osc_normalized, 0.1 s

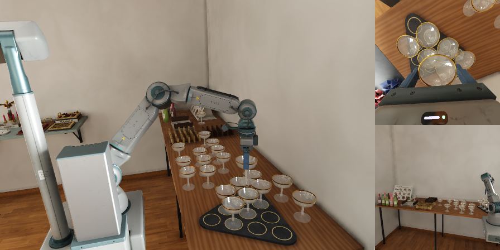R 28 -580 245, 1 0 -100, 92 -38 1, 90. Base. Camera -855 -195 729, 94 -15 -31, -18 -98 -6

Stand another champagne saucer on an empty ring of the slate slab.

[-0.127, 0.009, 0.000, 0.002, 0.000, -0.116, -0.46, 0.000, 0.000, 0.000]
